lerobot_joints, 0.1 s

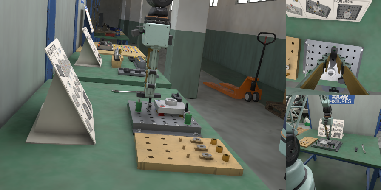R joints -8 41 106 0 33 8, 777 110 105, 0 0 -100, 0 -100 0, 28. Torso joints 161. Camera 944 1317 351, -12 -97 -22, -99 10 10
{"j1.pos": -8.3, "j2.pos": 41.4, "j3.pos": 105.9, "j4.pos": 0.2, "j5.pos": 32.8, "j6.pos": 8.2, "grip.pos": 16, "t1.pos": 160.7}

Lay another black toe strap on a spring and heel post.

{"j1.pos": -8.3, "j2.pos": 41.6, "j3.pos": 106.0, "j4.pos": 0.2, "j5.pos": 32.3, "j6.pos": 8.2, "grip.pos": 12, "t1.pos": 160.7}
